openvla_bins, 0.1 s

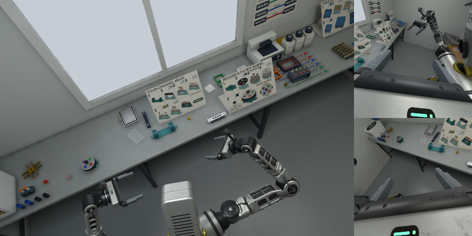R 184 155 1244, -65 17 74, 43 -72 55, 110. L -192 309 1120, 89 -30 33, 44 70 -56, 110. Base. Camera 1629, -15 -53 -83

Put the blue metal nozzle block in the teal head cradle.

124 133 145 125 143 125 255 128 128 128 128 128 128 255 128 128 128
